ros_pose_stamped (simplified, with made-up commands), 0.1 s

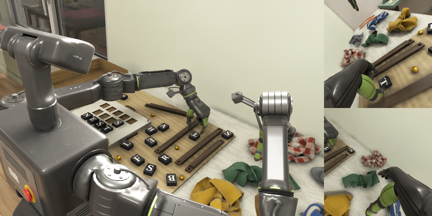R 481 -389 218, 0 0 -100, 100 0 0, 96, tips 15 -12 123, 21 106 124, 4 106 125, -13 107 122, -28 104 102. L 607 -69 58, -1 1 -100, -6 100 1, 28, tips 15 -17 124, 15 -76 125, 7 -44 74, -10 -40 66, -21 -39 60. Base. Camera -211 -552 724, 66 54 -52, 66 -75 5
right_pose: {position: {x: 0.4807, y: -0.3887, z: 0.2181}, orientation: {x: -0.707, y: -0.707, z: 0.001, w: 0.001}}
right_gripper: {position: 0.0960}
right_thumb: {thumb_x: 0.0150, thumb_y: -0.0120, thumb_z: 0.1231}
right_index: {index_x: 0.0211, index_y: 0.1056, index_z: 0.1242}
right_middle: {middle_x: 0.0040, middle_y: 0.1063, middle_z: 0.1253}
right_ring: {ring_x: -0.0125, ring_y: 0.1067, ring_z: 0.1216}
right_little: {little_x: -0.0281, little_y: 0.1044, little_z: 0.1022}
left_pose: {position: {x: 0.6071, y: -0.0692, z: 0.0576}, orientation: {x: 0.029, y: -1.000, z: -0.004, w: 0.003}}
left_gripper: {position: 0.0278}
left_thumb: {thumb_x: 0.0149, thumb_y: -0.0173, thumb_z: 0.1241}
left_index: {index_x: 0.0147, index_y: -0.0762, index_z: 0.1253}
left_middle: {middle_x: 0.0067, middle_y: -0.0440, middle_z: 0.0737}
left_ring: {ring_x: -0.0103, ring_y: -0.0400, ring_z: 0.0659}
left_little: {little_x: -0.0211, little_y: -0.0389, little_z: 0.0597}
base: {forward: 0.0000, left: 0.0000, turn_left: 0.000}

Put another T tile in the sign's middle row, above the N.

right_pose: {position: {x: 0.4806, y: -0.3873, z: 0.2187}, orientation: {x: -0.707, y: -0.707, z: 0.001, w: 0.001}}
left_pose: {position: {x: 0.6084, y: -0.0676, z: 0.0549}, orientation: {x: 0.029, y: -1.000, z: -0.004, w: 0.000}}
left_gripper: {position: 0.0275}
left_thumb: {thumb_x: 0.0150, thumb_y: -0.0172, thumb_z: 0.1242}
left_index: {index_x: 0.0146, index_y: -0.0764, index_z: 0.1254}
left_middle: {middle_x: 0.0067, middle_y: -0.0441, middle_z: 0.0735}
left_ring: {ring_x: -0.0104, ring_y: -0.0403, ring_z: 0.0659}
left_little: {little_x: -0.0207, little_y: -0.0388, little_z: 0.0597}
base: {forward: -0.0001, left: -0.0001, turn_left: 0.000}
